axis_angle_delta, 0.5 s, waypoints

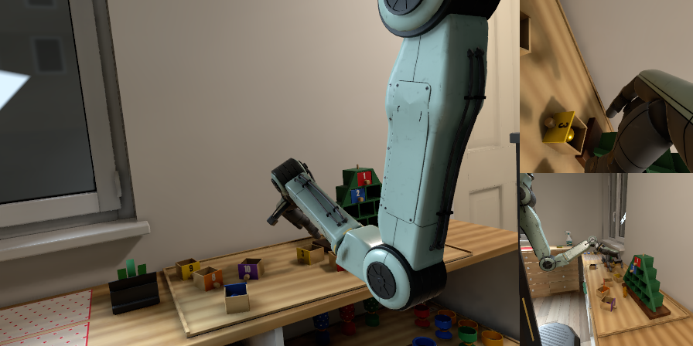R 289 -509 110, -45 -41 -80, 54 -83 13, 45, tips 19 12 149, 19 100 150, 8 53 90, -13 48 80. Base. Camera 256 514 391, 15 -98 -10, -99 -14 -10

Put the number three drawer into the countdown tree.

position: 1.5 -0.3 -2.4; rotation: 0.07 0.72 0.69 13.8; gripper: 4.6; thumb: 0.0 0.0 0.0; index: 0.0 0.1 0.0; middle: 0.0 0.0 0.0; ring: 0.0 0.0 -0.1
base: 0.0 0.0 0.0
